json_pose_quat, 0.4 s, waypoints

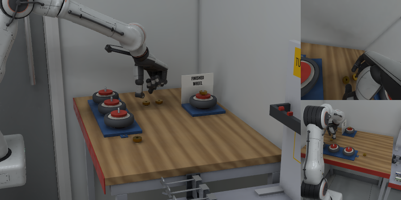R 667 182 38, 0 -1 -100, 68 73 -1, 30, tips 23 31 156, 23 102 158, 9 62 106, -14 57 93, -30 55 85. Base. Camera 220 -1579 590, 24 92 -30, 97 -26 -2
{"arm": {"position": [0.667, 0.182, 0.038], "rotation": [0.000, -0.365, -0.931, 0.003], "gripper": 0.030, "thumb": [0.023, 0.031, 0.156], "index": [0.023, 0.102, 0.158], "middle": [0.009, 0.062, 0.106], "ring": [-0.014, 0.057, 0.093], "little": [-0.030, 0.055, 0.085]}, "base": [0.000, 0.000, 0.000]}

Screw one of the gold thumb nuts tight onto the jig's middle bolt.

{"arm": {"position": [0.668, 0.182, 0.021], "gripper": 0.015, "thumb": [0.024, 0.040, 0.154], "index": [0.024, 0.095, 0.156], "middle": [0.009, 0.062, 0.104], "ring": [-0.014, 0.058, 0.093], "little": [-0.029, 0.055, 0.084]}}
